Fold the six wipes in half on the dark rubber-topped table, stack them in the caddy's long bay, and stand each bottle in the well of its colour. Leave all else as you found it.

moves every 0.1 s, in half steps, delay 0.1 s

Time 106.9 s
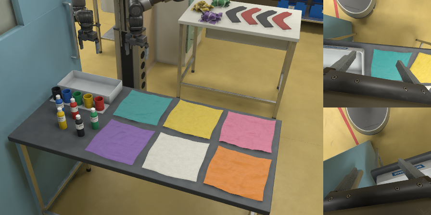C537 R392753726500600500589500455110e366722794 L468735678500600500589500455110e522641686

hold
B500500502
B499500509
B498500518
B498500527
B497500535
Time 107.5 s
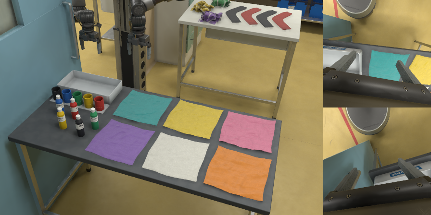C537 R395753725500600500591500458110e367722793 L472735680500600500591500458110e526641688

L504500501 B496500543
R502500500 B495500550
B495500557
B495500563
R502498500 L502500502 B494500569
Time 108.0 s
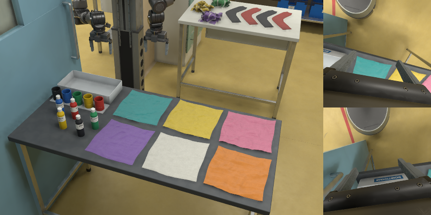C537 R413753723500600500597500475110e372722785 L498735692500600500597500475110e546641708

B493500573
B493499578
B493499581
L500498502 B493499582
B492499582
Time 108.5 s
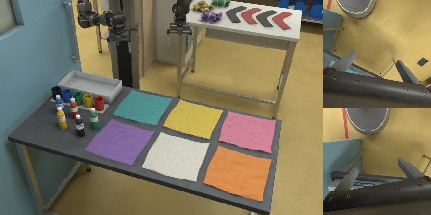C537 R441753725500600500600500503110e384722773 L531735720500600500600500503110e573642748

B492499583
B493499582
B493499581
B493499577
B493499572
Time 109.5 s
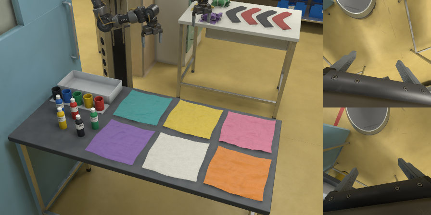C537 R488753751500600500584500555110e414722763 L567735794500600500584500555110e588641842

B497500536
R498500498 B498500527
B499500519
L499500496 B499500510
R498500498
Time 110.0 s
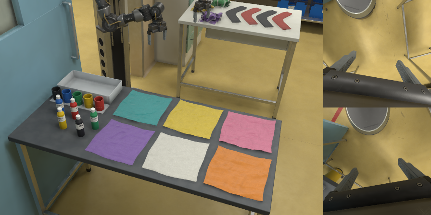C537 R495753759500600500577500564110e422722763 L569735810500600500577500564110e584642862

hold
hold
hold
hold
hold
B503500500
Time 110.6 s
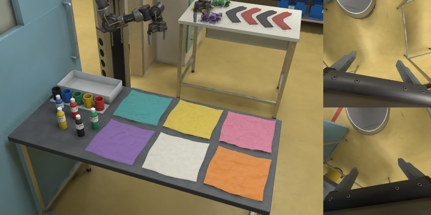C537 R495753759500600500577500564110e422722763 L569735810500600500577500564110e584642863

B509500499
B516500499
B523500499
B530500498
B536500497
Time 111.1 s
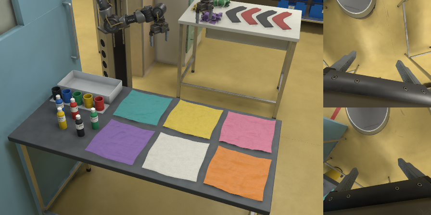C537 R500752752500600500577500563110e427722755 L574735802500600500577500563110e590642855

B541500497
B546500497
B552500496
B557500495
B560500495
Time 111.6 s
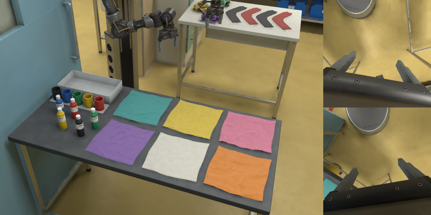C537 R515752731500600500578500562110e443722735 L590735780500600500578500562110e606642832

B564500494
B568500494
B570499493
B572499493
B573500495
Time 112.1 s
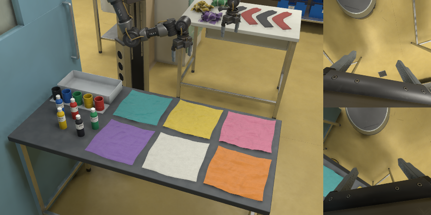C537 R534752703500600500580500560110e459722713 L610735751500600500580500560110e625642807

B574500496
B573499493
B573499493
B572500495
B570500496
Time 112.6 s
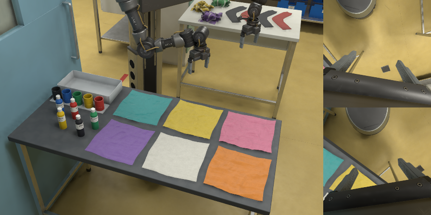C537 R556753670500600500581500559110e481722681 L633735716500600500581500559110e649642771

B568500494
B565499493
B562499494
B557500496
B553500498
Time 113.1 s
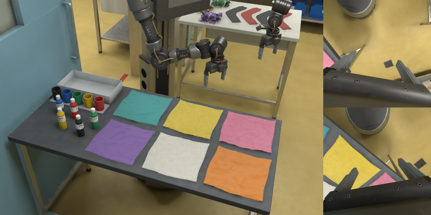C537 R577753637500600500582500557110e504722647 L655735681500600500582500557110e674642733

B548500496
B542500496
B537500497
B530500497
B524500497
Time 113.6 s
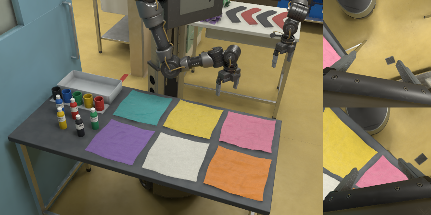C537 R588753620500600500583500556110e514722632 L666735663500600500583500556110e685642716

B518500498
B511500499
B505500499
B500500495
B499500488
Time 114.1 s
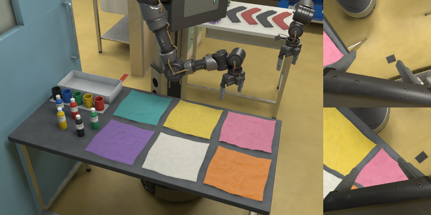C537 R591753614500600500583500556110e518722625 L670735657500600500583500556110e690642708

B500500479
B500500471
L499500494 B500500463
R499500496 L499500496 B500500455
B500500448
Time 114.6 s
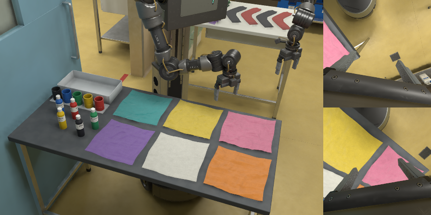C537 R581753607500600500589500545110e510722627 L664735641500600500589500545110e690642689

L498498500 B500500442
B500500437
R498500500 L498500498 B500500431
B500500426
B500500422
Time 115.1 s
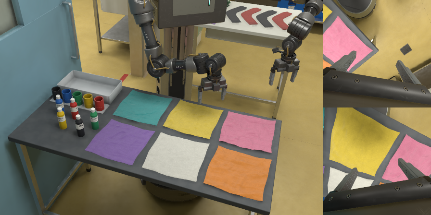C537 R562752599500600500597500525110e499722632 L650735613500600500597500525110e687642659

B500500420
R498500502 B500500419
B501500416
L498500500 B501500416
B500500417
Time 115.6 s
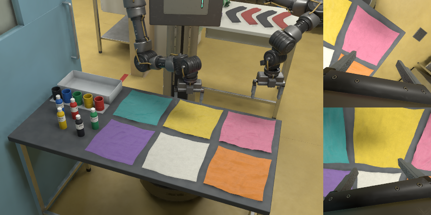C537 R533752594500600500600500495110e483722644 L621735581500600500600500495110e671642614

B500500419
B500500421
B500500425
B500500428
B500500433
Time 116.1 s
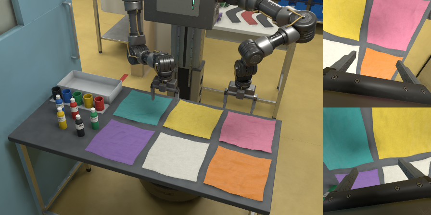C537 R502753598500600500593500463110e470722664 L582735557500600500593500463110e635642570

B500500439
L502498500 B500500445
B500500452
B500500459
R502500500 L502500502 B500500468
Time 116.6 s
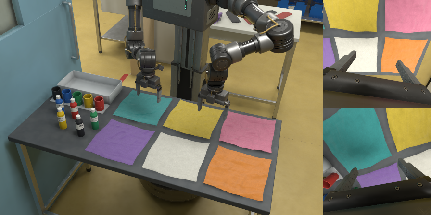C537 R485753605500600500585500447110e466722675 L556735550500600500585500447110e614642554

R502500498 B500500476
L504500501 B500500484
B500500492
hold
L502500500
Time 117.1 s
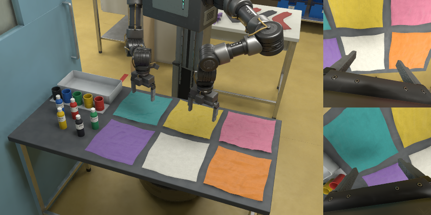C537 R480753608500600500581500441110e465722680 L547735549500600500581500441110e603642548

hold
hold
R500500500
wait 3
R498494491495498503500
R491484472486492509500
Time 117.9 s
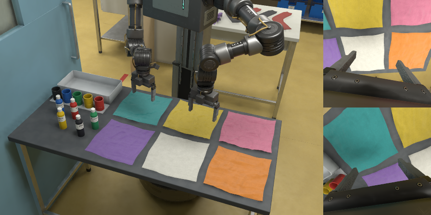C537 R480753608500600500581500441110e465722680 L548735549500600500581500441110e603642548

R489468445474486517500
R490450418463476523500e463484468
R496430399449468529500e455478460
R512410386441458531500e441470456
R535396385435448532500e429458447
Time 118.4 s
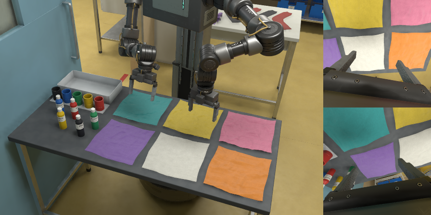C537 R478741590485594469590501457110e458719674 L548735549500600500581500441110e603642548

R565390399433436531500e421448444
R592398427437424528500e415440444
R613420463446412524500e411428444
R621456508463404523500e409416445
R605504556483402525500e412408452
